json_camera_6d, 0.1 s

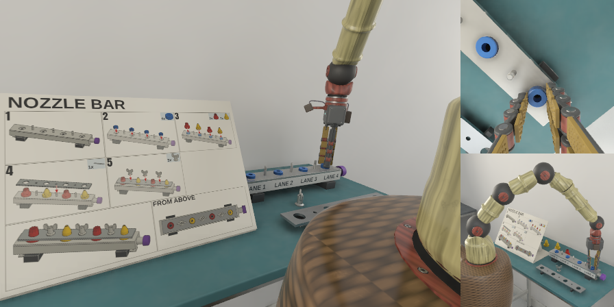R 318 22 800, -6 96 26, 25 -24 94, 26. Base. Camera 289, 6 -97 -25
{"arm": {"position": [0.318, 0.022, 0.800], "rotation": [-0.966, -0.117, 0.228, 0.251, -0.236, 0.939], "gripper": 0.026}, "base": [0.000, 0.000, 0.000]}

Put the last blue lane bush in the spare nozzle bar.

{"arm": {"position": [0.318, 0.028, 0.801], "rotation": [-0.966, -0.117, 0.229, 0.251, -0.234, 0.939], "gripper": 0.017}, "base": [0.000, 0.000, 0.000]}
